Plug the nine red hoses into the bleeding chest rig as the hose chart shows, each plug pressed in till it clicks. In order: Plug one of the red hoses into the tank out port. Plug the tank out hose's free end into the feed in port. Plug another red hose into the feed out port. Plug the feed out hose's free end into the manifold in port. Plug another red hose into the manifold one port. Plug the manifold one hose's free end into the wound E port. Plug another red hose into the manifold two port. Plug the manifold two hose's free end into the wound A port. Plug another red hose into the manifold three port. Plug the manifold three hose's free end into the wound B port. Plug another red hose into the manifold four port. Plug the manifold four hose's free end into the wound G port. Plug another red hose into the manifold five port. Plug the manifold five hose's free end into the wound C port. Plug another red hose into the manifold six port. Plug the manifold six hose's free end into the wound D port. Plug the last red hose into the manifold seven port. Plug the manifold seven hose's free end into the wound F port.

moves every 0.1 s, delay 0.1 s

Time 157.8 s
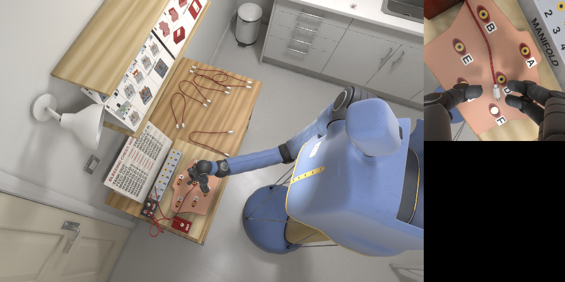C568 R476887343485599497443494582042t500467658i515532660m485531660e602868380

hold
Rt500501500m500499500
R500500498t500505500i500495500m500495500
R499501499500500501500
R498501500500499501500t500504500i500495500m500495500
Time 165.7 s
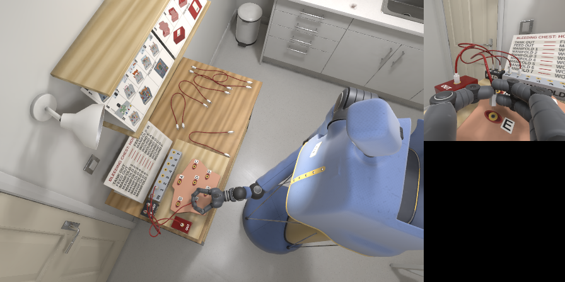C568 R468881314402510484484503599000t500487658i515504660m485513660e642871391

hold
Rt500512493m500488494
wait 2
R502499499
R504499499
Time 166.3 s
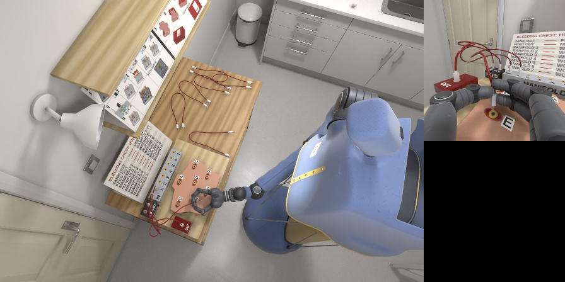C568 R468882314402510484484503599000t500487658i515504660m485513661e642871391

R505500500
R505500500
R504500499
R504500499
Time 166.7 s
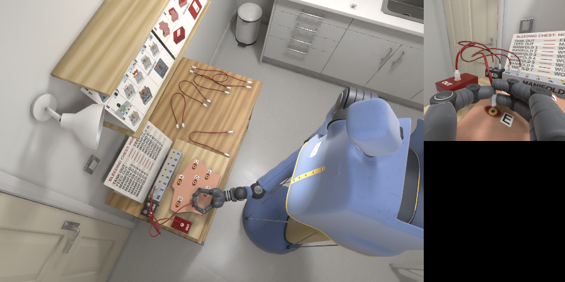C568 R470883314402510484484503599000t500487658i515505660m485513661e643870392

hold
R500501499
R498502498
R497503498
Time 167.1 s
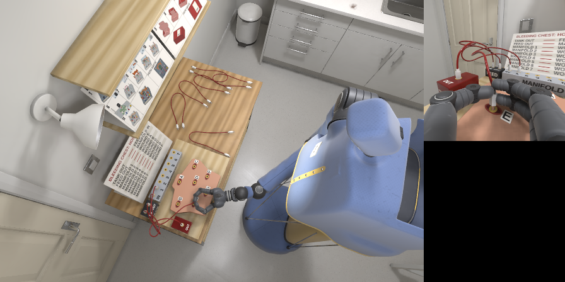C568 R471883314402510484484503599000t500487658i515505660m485513661e644870392

R497503499
R498502499
R498502498
R498502498
